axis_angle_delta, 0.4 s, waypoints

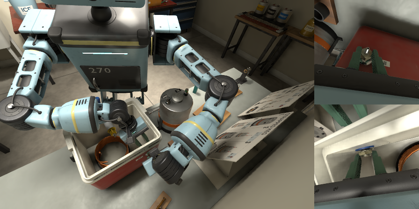R 389 146 903, 18 44 -88, 44 -84 -32, 27. L 453 183 902, -49 -16 -86, 48 -87 -12, 25. Base. Camera 703 146 1542, -64 9 -76, 7 100 6

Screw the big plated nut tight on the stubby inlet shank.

right position: -0.1 0.2 -0.1; rotation: 0.87 0.50 -0.04 16.8; gripper: 1.7
left position: -0.2 0.1 0.0; rotation: -0.87 -0.49 0.04 38.0; gripper: 1.2
base: 0.0 0.0 0.0
